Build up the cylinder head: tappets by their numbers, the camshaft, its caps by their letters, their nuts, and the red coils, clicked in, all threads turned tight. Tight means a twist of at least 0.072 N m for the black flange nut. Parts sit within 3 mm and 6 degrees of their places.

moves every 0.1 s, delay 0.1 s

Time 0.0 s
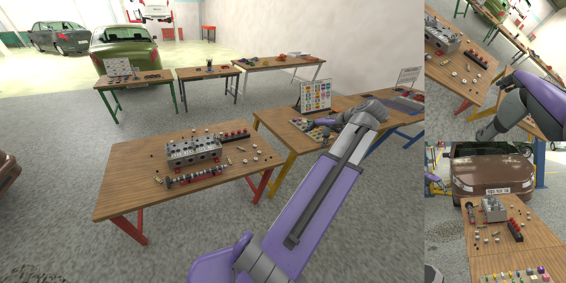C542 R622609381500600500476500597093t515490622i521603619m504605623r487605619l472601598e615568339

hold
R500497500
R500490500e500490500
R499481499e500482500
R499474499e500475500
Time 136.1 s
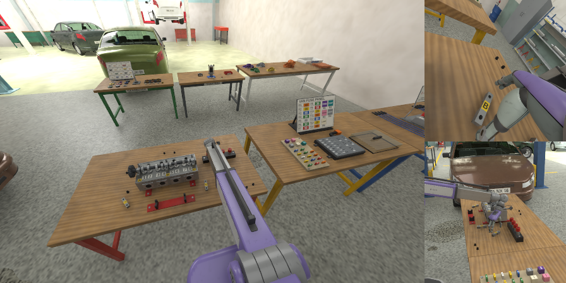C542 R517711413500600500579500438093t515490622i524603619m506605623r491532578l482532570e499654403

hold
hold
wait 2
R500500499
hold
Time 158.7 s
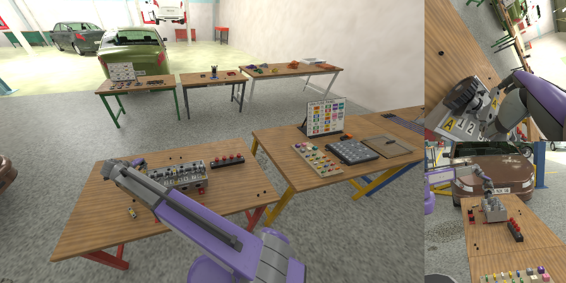C542 R396671376538592508481500598044t515502622i516591622m507533570r492528564l483531556e408622333

hold
R501499500500500501500
hold
R501500500
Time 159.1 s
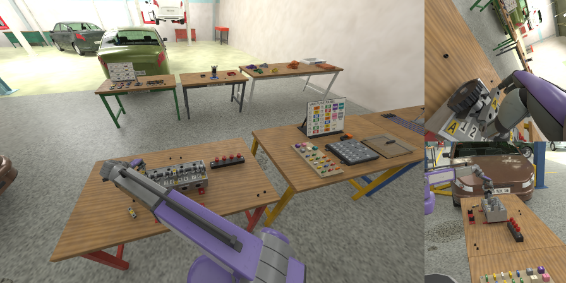C542 R394671376537593508478500597044t515502622i515591622m507533570r492528564l483531556e408622333

R502503499500499500500
R502508499
R501514500501499499500
R501518500t500521499
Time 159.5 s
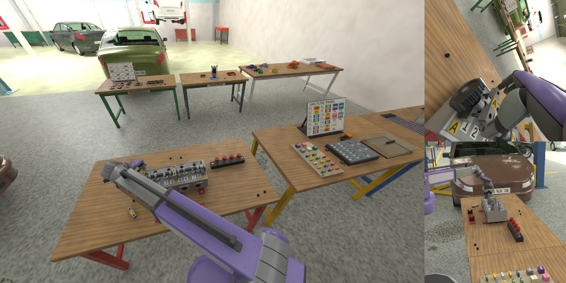C542 R395674376537592509477500597044t515502622i515591622m507533570r492528564l483531556e408624333

R501519500500500500500
R501514500
R501506500
hold
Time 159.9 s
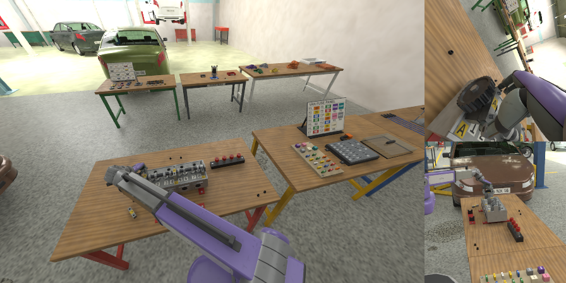C542 R395681376538592509477500597044t515502622i515591622m507533570r492528564l483531556e408630333

hold
R501499500
hold
hold
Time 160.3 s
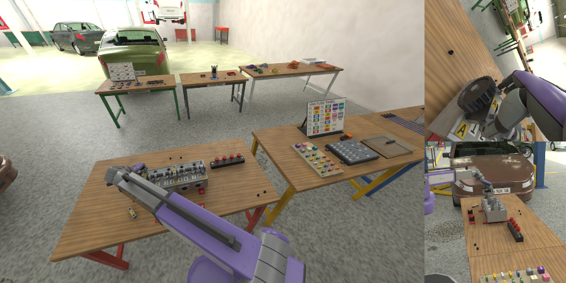C542 R395681376538592509477500597044t515502622i515591622m507533570r492528564l483531556e408630333

R501499500501501500500t500510500i500492501r500500499
R501499500501502500500t501500500i500499500r500501500l501500500
Rt500499500i500501500r499500500l500500499
R501499500500499500500r500500499l499500500
R501498500499498500500t500499500i500501500r500500499l500500501
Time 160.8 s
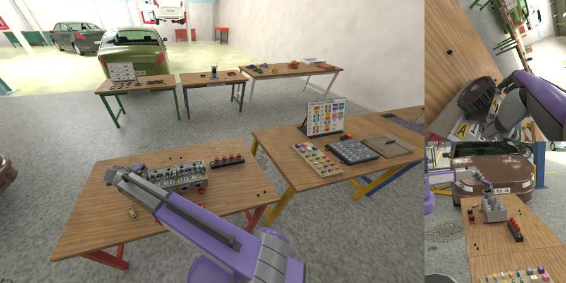C542 R394681376538592509478499598047t515500622i515593622m507533570r492528565l483531556e407631332

R501496500t500499500l500500501
R502485500t500495500i500504499m500500501r500500501l501500501
R506473500500503501500t500490500i501508498m500501508r499501507l500499505
R517468501500512502500t500490500i501509498m500502509r499501505l500500508
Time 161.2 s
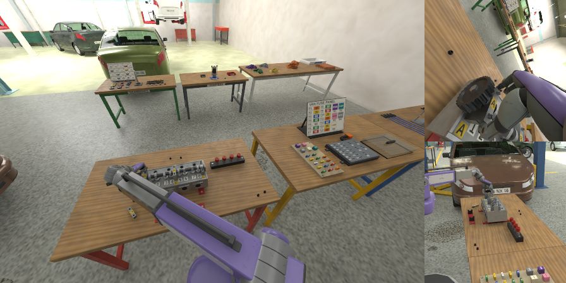C542 R395677376538592509477500597051t515497622i515595621m507533571r493528565l483530557e408626333

R530472502500522503500t500494500i500506498m500502509r499503507l500500506
R539480503500528504500t500499500i500503499m500502508r499502507l500502508
R543487504500531505500m500502507r500501507
R544492503500532505500m499501506
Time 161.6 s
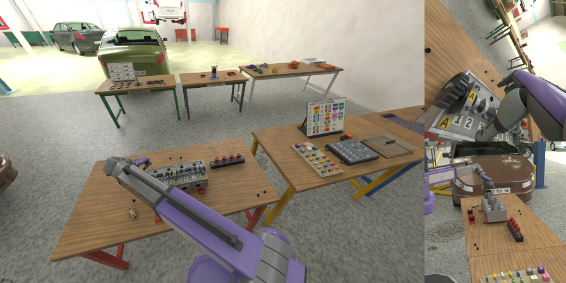C542 R404668376535594500501500600064t515489622i516602619m507535581r492531573l483530564e412619335

R543495503500532504500r500500502l500501502
R536499502501527503500l500501503
R527502502501520502500m500501501
R516503501501511501500
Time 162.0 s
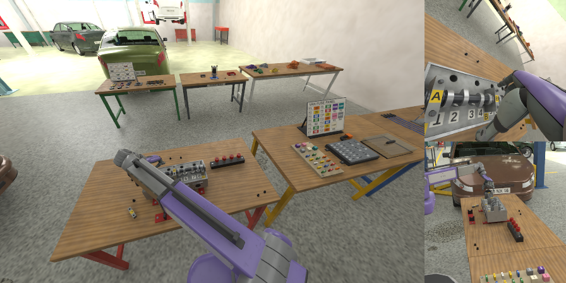C542 R420666377525596488542501591064t515490622i516603619m506536587r491531578l482532569e420617342

Rl500500501
hold
hold
B500502500
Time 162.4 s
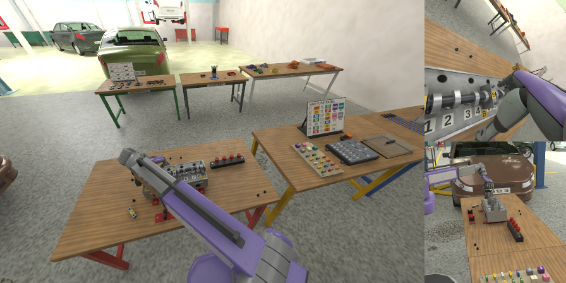C542 R423667377523596486550500586065t515490622i516603619m506537587r491531579l482532570e422618343

B500508500
B499517500
B498527500
B498536500
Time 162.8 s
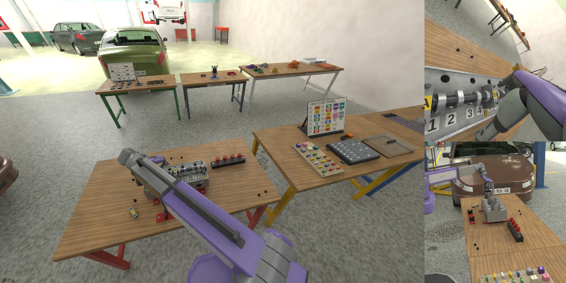C542 R423667377523596486550500587065t515490622i516603619m506537587r491531579l482532570e419618342

B498543500
B497550500
B496556500
B496561500
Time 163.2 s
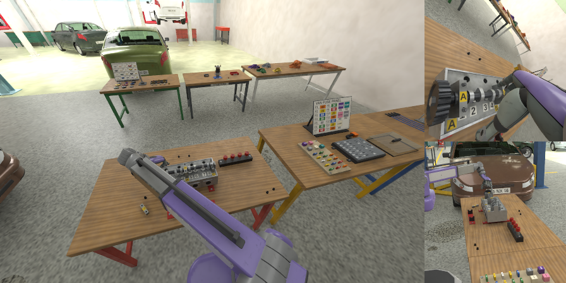C542 R423667377523596486550500587065t515490622i516603619m506537587r491531579l482532570e421618343

B496565500
B496567499
B496569499
B496568500
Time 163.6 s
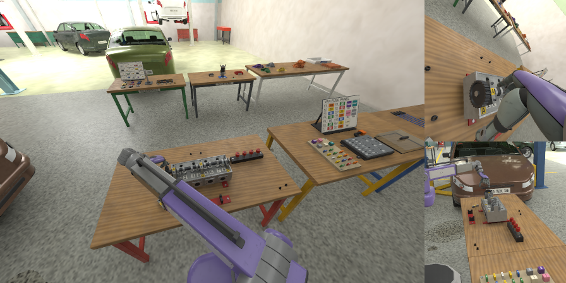C542 R423667377523596486550500587065t515490622i516603619m506537587r491531579l482532570e421618343

B496566500
B496563500
B497558500
B497553500
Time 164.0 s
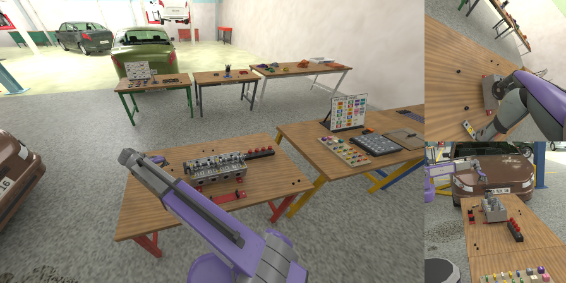C542 R424667377524596486550500587065t515490622i516603619m506537587r491531579l482532570e422618343

B497547500
B498540500
B499531500
B499522500
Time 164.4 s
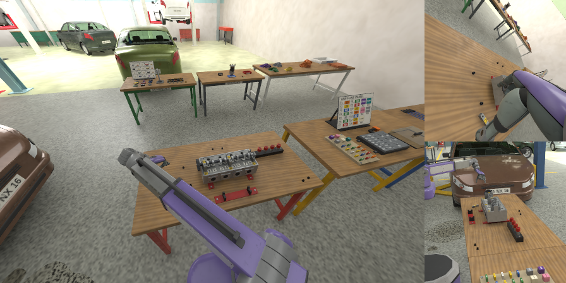C542 R424667377524596486550500587065t515490622i516603619m506537587r491531579l482532570e422618344

B499513500
hold
hold
hold
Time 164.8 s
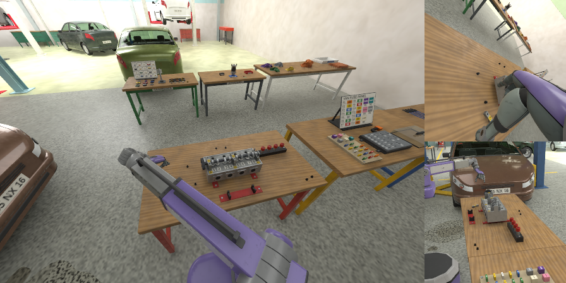C542 R424667377523596486550500587065t515490622i516603619m506537587r491531579l482532570e422618343

hold
hold
hold
hold
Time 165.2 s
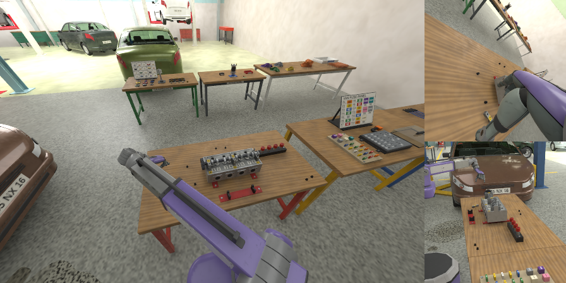C542 R423667377523596486550500587065t515490622i516603619m506537587r491531579l482532570e422618343

R507495499501506501500
R513492498501512502500
R522501496502520503500
R528514495502527503500
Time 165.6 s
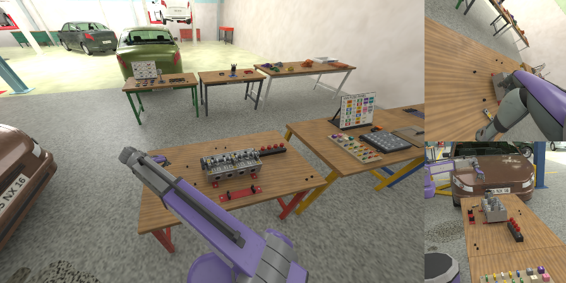C542 R427666376519597485562500578065t515490622i516603619m506537587r491531579l482532570e424617345

R533525494503531503500
R533528494503532503500
R533529494504532502500
R533529494504533502500
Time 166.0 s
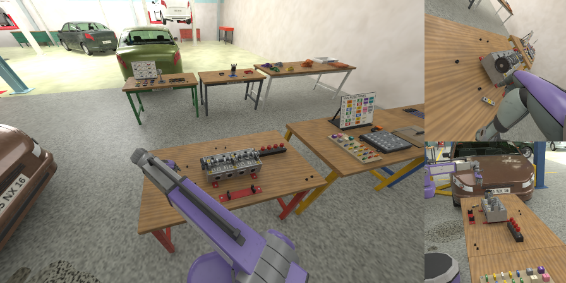C542 R440677374508598484590500544065t515490622i516603619m506537587r491531579l482532570e432626350

R533529494504533501500
R533529493504532501500
R533530494505532500500
R533529493505532500500
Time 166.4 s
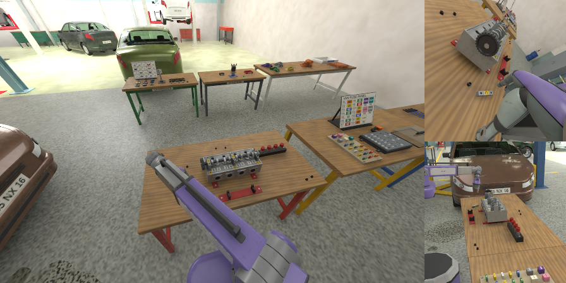C542 R451688372500599488600501506065t515490622i516603619m506537587r491531579l482532570e439633354

R532530493504533499500
R532530493504533499500
R532531494504532498500
R531530494504531498500
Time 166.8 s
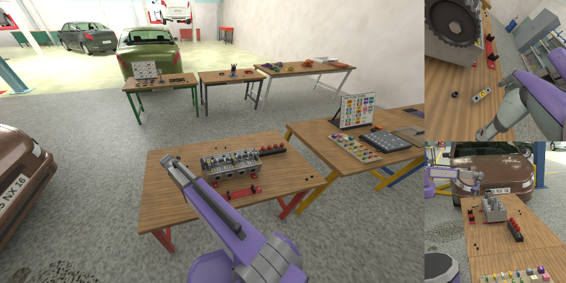C542 R465702369498600496590500457065t515490622i516603619m506537587r491531579l482532570e455646360

R526527495503526498500
R519522495502520498500
R511513497501511498500
hold
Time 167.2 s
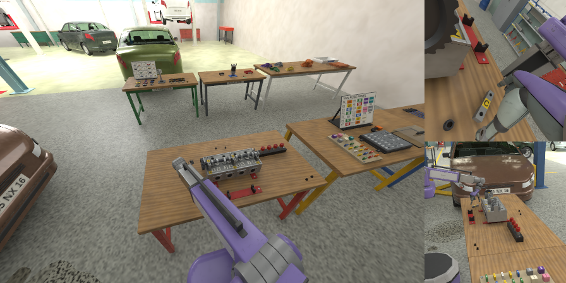C542 R472711367500600500575500434065t515490622i516603619m506537587r491531579l482532570e462653363

hold
hold
R501507500500500501500t500503500i500497501
R501515500t500507500i500494502
R501518500t500510500i500491503
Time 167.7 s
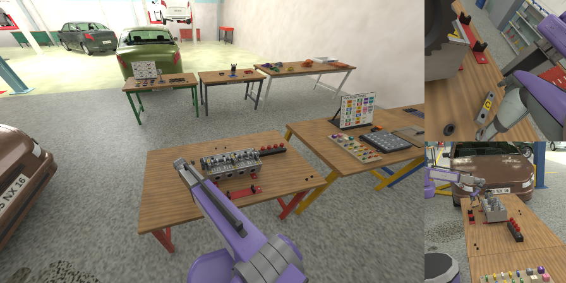C542 R473714367500600500574500432062t515492622i516602619m506537587r491531579l482532570e463657364

R501514500501500500500t500511500i500490503
R501508500t500511500i499491502
R501503500t500503501i500496501m500499499r500500499
Rt500509501i500491502m500498496r500499496l501500497
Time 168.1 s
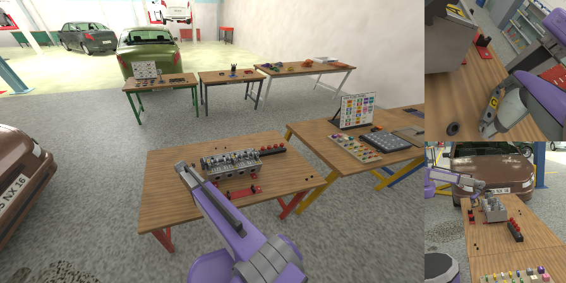C542 R473719368500600501574500432048t515501622i515593622m506537587r491531579l482532570e463660364

Rt501516501i501484502l501499496
Rt501517500i501483502m500498496r500499496
Rt501521498i501482501m501498496r500499496l501499496
Rm501498496r500499496l501500496
Rm501499496r500499496l501500496
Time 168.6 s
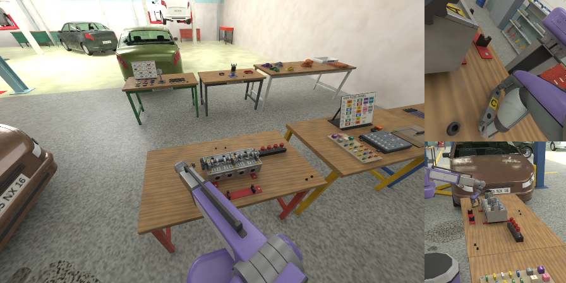C542 R473719368500600501574501432045t515501622i516590622m507534581r492530574l483531565e463660364

Rt501520499m500499496r500499496l501500496
R502491500m500499496r500499496l501500496
R502476500500499500500m500499496r500499496
R505459503500495500500m500499496r500499496l500500497
R509448506500489500500m500499496r500500496
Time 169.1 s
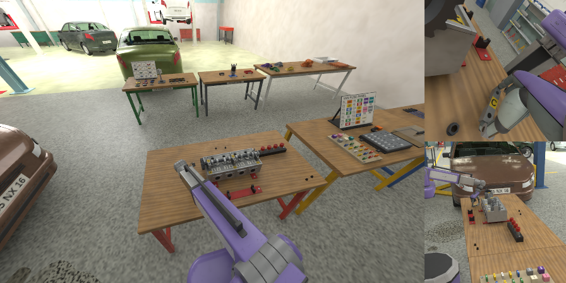C542 R473713368500600500574500433044t515502622i516590622m507532575r492528568l484531559e464653363

R514445511500482500500
R519447516500474500500
R522453520500469500500m500501498r500500497
R524461522501466500500
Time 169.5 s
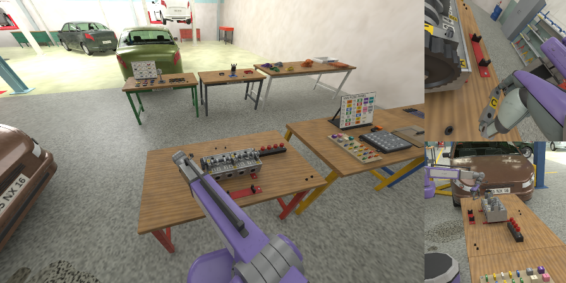C542 R479692373499600500590501456044t515502622i516590622m507531572r492528566l483531557e467636361

R523469523501466499500
R523474523501466499500
R522478524501465499500
R522482524501465500500
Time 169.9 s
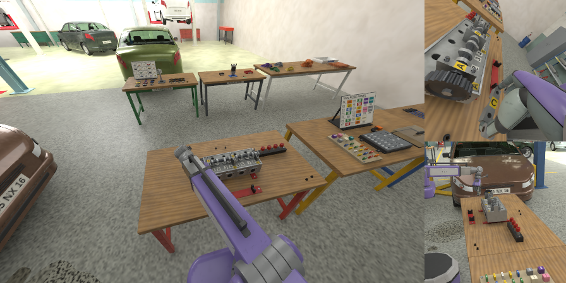C542 R487680382499600500600501501044t515502622i516590622m507532571r492528565l483531556e475627356

R522484525501465500500
R523486525501465500500
R523488524502466499500
R524490524502465499500
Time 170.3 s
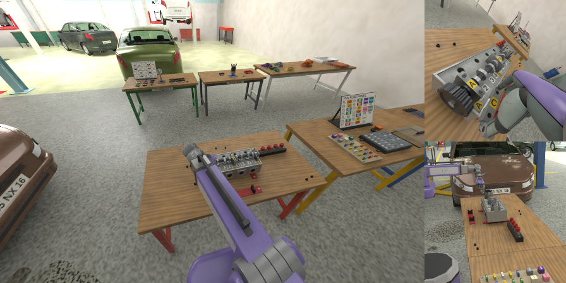C542 R496674392499600499588501547044t515502622i516590622m507532571r492528565l483531556e487622353

R525493523501465500500
R527495523501465500500
R530496523501466500500
R533496523502466500500
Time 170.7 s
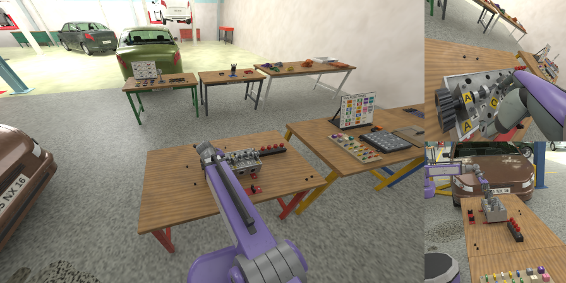C542 R505672401500600499557501582044t515502622i516590622m507532571r492528565l483531556e504620353

R538497524501466500500
R544498524501466500500
R551497525501468500500
R556497524502472500500
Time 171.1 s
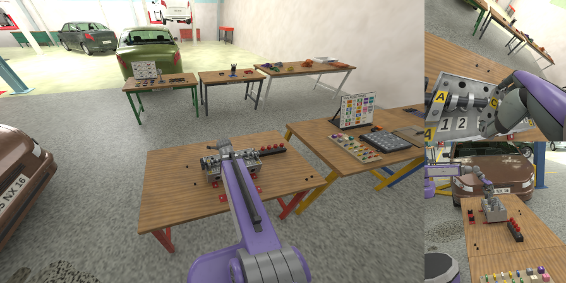C542 R518671409500600498520502598044t515502622i516590622m507532571r492528565l483531556e520620357

R559497522502478500500
R560498520501483500500
R560498518500487500500
R559498516500491500500
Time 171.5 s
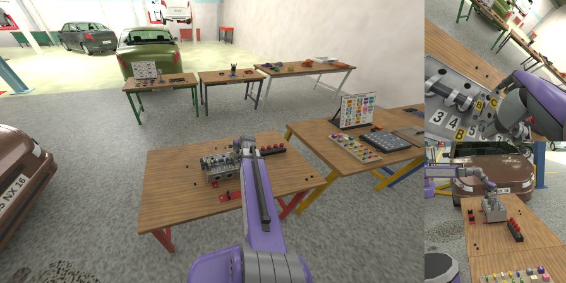C542 R543670419500600500485500599044t515502622i516590622m507532571r492528565l483531556e551620369

R559498515501494500500
R559499514
R554501511500498499500
R544503508
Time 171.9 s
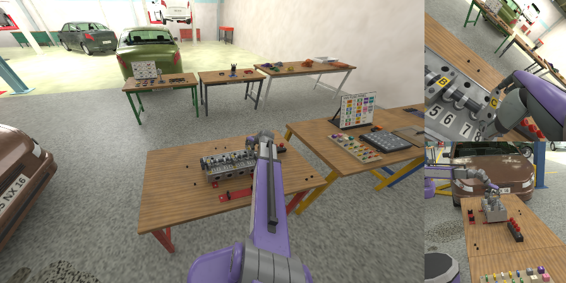C542 R567670425499600500477500597044t515502622i516590622m507532571r492528565l483531556e572620376

R529503505
R514502502
hold
hold
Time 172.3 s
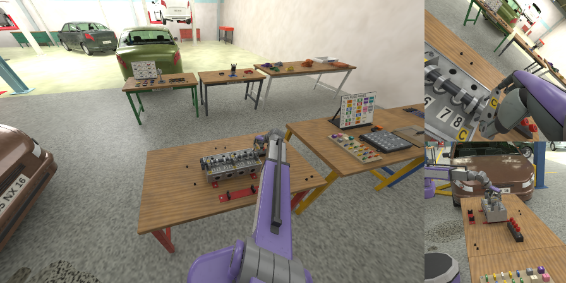C542 R577672427500600500476500597044t515502622i516590622m507532571r492528565l483531556e578621378

hold
hold
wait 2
R499499500
hold
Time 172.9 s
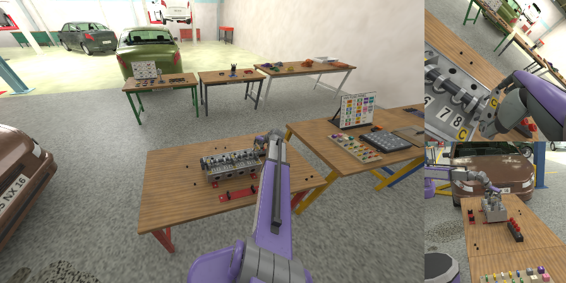C542 R577672427500600500476500597044t515502622i516590622m507532571r492528565l483531556e578621377

hold
R500499499
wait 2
R499501498
R498505497501500499500
R498511497
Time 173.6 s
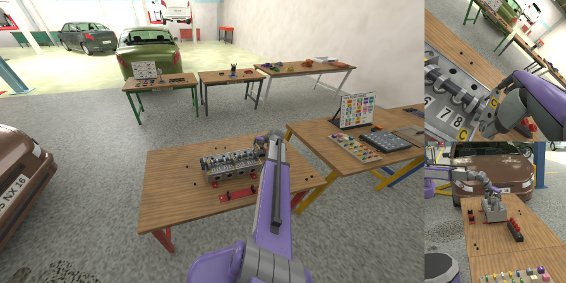C542 R577673427500600500476500597044t515502622i516590622m507532571r492528565l483531556e577622377

R499516498
R500519499
R500518499i500484501m500500499r500501498
R500511499
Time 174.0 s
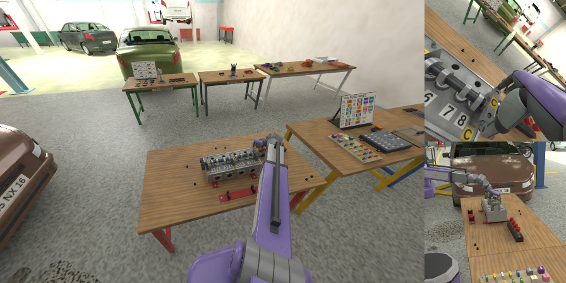C542 R576679427501600501476500597044t515502622i516590622m507532571r492528565l483531556e577626376

hold
hold
R500499499500501500500t501516500i501488501
R500499500500502500500t500505500i500496500r500500499
R500499500500501500500t500499500i500501500r500500501l501500500
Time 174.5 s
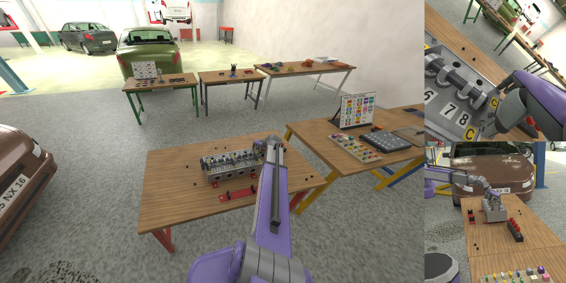C542 R576681426501600501477500597044t515502622i515590622m507532570r492529564l483531556e577629376

R500499499500499500500r500500501l501500500
R500499499500498500500t500499500r500500499l500500501
R500497499t500499500i500499500r500500499l499500500
R500488500t500497500i500502500
